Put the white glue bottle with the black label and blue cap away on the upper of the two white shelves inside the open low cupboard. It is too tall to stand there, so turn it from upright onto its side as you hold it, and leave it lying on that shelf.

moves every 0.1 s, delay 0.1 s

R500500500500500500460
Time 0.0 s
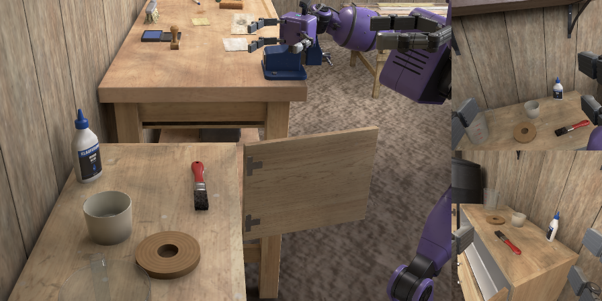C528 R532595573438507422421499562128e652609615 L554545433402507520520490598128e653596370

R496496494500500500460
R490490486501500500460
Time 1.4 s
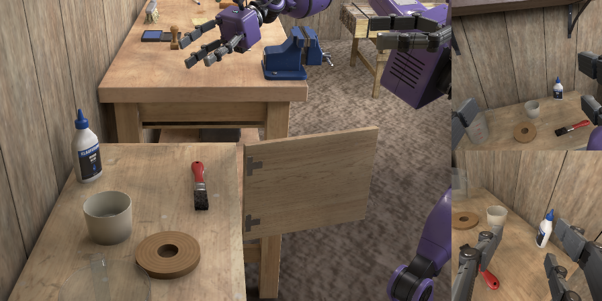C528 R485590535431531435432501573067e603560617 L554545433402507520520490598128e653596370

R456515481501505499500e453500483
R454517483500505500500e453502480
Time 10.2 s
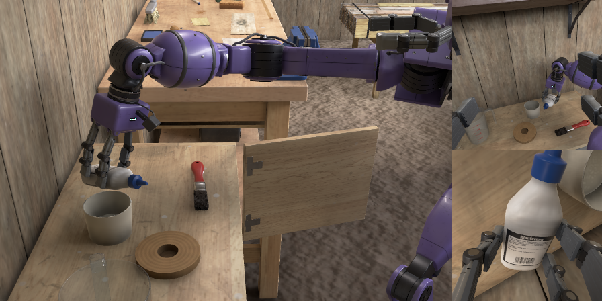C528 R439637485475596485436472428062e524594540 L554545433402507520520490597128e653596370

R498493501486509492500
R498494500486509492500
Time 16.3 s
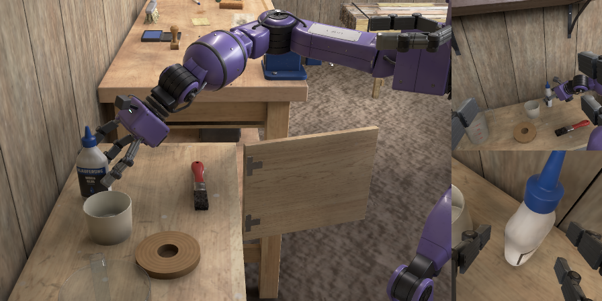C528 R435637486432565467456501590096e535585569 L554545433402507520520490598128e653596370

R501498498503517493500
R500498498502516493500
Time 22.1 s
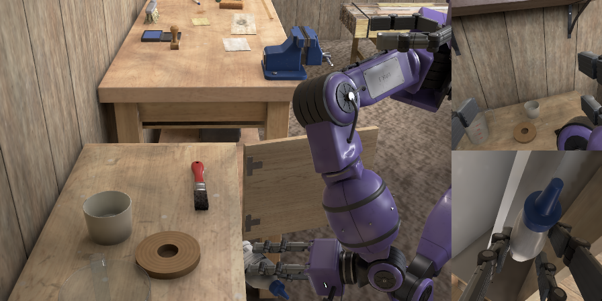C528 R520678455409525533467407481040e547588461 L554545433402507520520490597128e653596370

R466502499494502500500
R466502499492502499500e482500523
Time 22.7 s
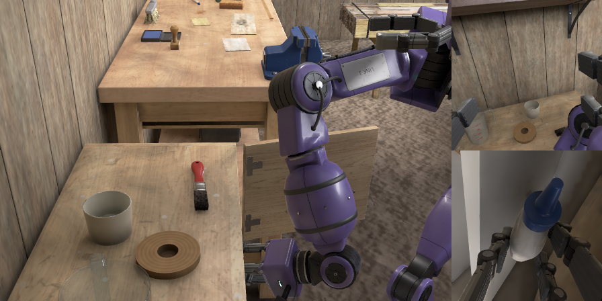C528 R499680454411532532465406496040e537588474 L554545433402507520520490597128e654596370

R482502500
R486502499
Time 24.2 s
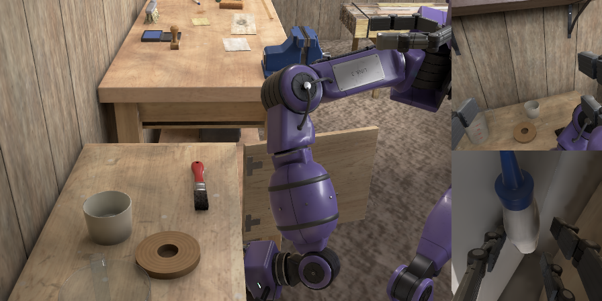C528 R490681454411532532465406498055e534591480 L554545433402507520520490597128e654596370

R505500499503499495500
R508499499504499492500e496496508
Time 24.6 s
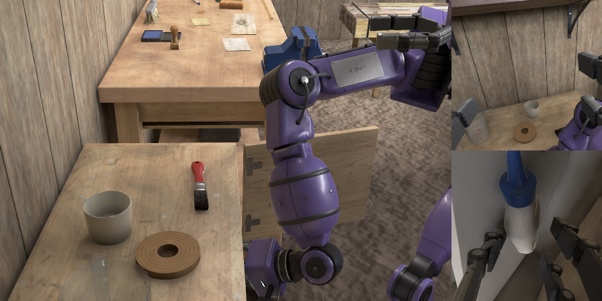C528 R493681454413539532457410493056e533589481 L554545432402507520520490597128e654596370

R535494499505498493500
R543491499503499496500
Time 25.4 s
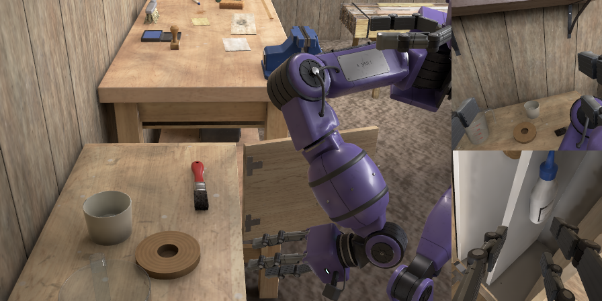C528 R524674453416544532449415487056e536585476 L554545433402507520520490597128e654596370

hold
hold
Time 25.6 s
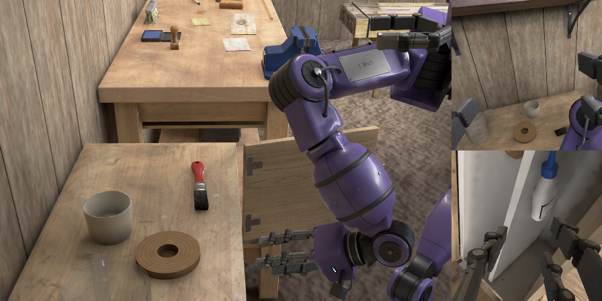C528 R526673453416544532450415487055e537585475 L555545433402507520520490597128e654596370

hold
hold
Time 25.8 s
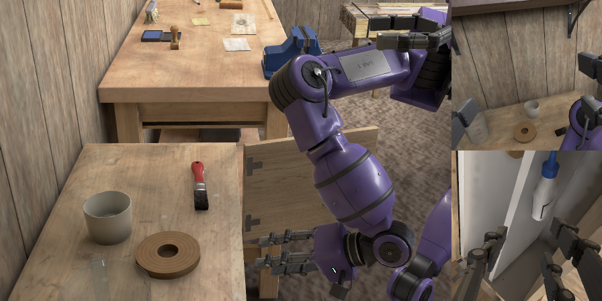C528 R526673453416544533450415487056e537585475 L554545433402507520520490597128e654596370

hold
hold
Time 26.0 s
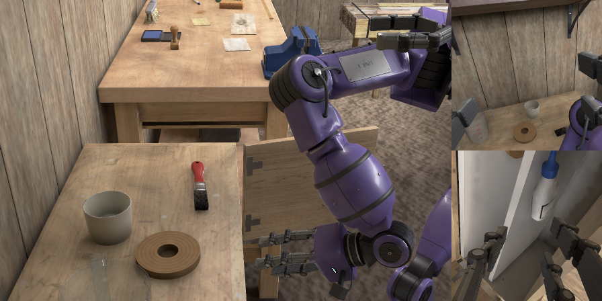C528 R526674453417544533450415487056e537585475 L555545433402507520520490598128e654596370

hold
hold
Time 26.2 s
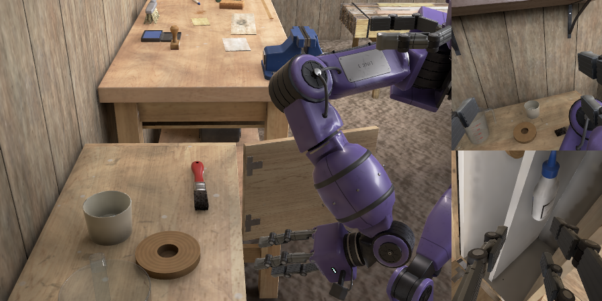C528 R526674453417544533450415487056e537585474 L554545433402507520520490598128e654596370

hold
hold
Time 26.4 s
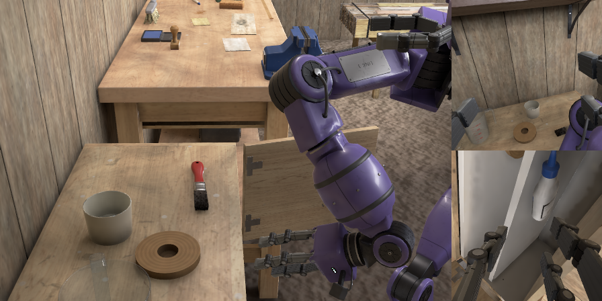C528 R526674453417544533450415487056e537585474 L555545433402507520520490598128e654596370

hold
hold
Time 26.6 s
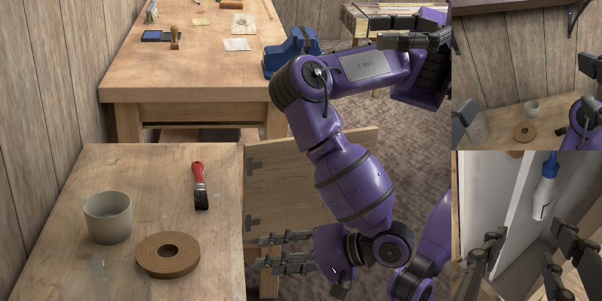C528 R526674453417544533450415487056e537585474 L554545433402507520520490598128e654596370

hold
hold
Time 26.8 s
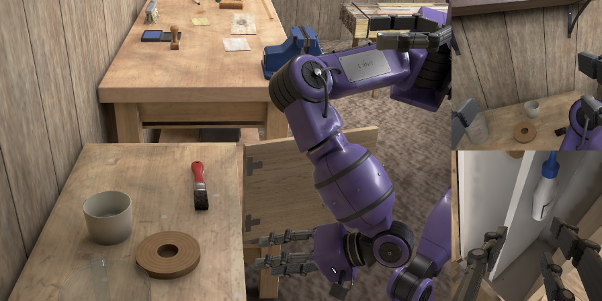C528 R526674453417544533450415487056e537585474 L555545433402507520520490598128e654596370

hold
hold
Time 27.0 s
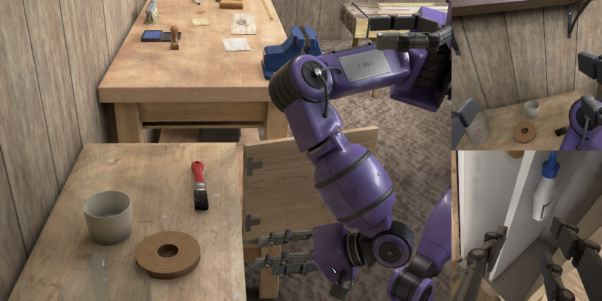C528 R526674453417544533450415487056e537585474 L554545433402507520520490598128e654596370

hold
hold
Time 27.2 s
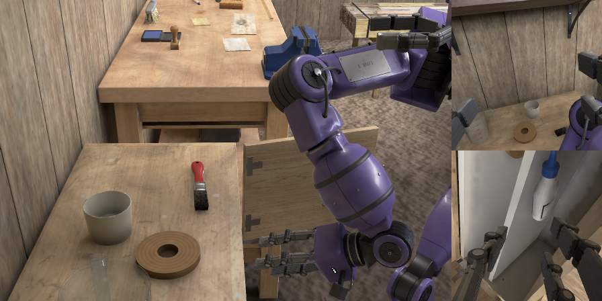C528 R526674453417544533450415487056e537585474 L554545433402507520520490598128e654596370

hold
hold
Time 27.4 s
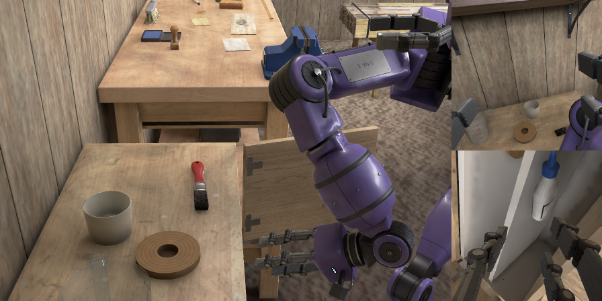C528 R526674453417544533450415487056e537585474 L554545433402507520520490598128e654596370

done
